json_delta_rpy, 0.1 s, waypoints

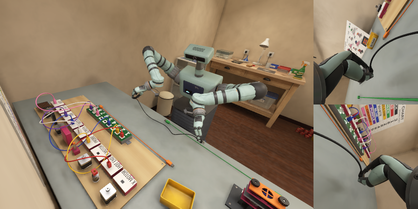R 603 -214 82, 10 -47 -88, 90 -33 28, 4, tips 13 27 104, 14 50 105, 6 37 54. L 617 304 81, 9 47 -88, -90 -34 -28, 4, tips 13 -27 104, 13 -50 105, 6 -37 54. Base. Camera 1184 452 565, -67 -53 -51, -67 73 12

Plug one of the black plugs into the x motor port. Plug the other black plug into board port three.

{"right": {"position": {"x": -6.4, "y": 14.5, "z": 25.0}, "rotation": {"roll": 17.0, "pitch": -12.3, "yaw": -16.8}, "grip": 0.00, "thumb": {"thumb_x": 1.8, "thumb_y": 14.2, "thumb_z": -4.7}, "index": {"index_x": 1.1, "index_y": -14.1, "index_z": -5.3}, "middle": {"middle_x": 0.0, "middle_y": 1.0, "middle_z": -1.6}}, "left": {"position": {"x": 5.4, "y": -35.6, "z": 20.0}, "rotation": {"roll": -17.3, "pitch": -12.2, "yaw": 16.5}, "grip": 0.00, "thumb": {"thumb_x": 1.7, "thumb_y": -14.4, "thumb_z": -4.8}, "index": {"index_x": 2.2, "index_y": 13.9, "index_z": -5.0}, "middle": {"middle_x": 0.0, "middle_y": -0.4, "middle_z": -0.9}}}
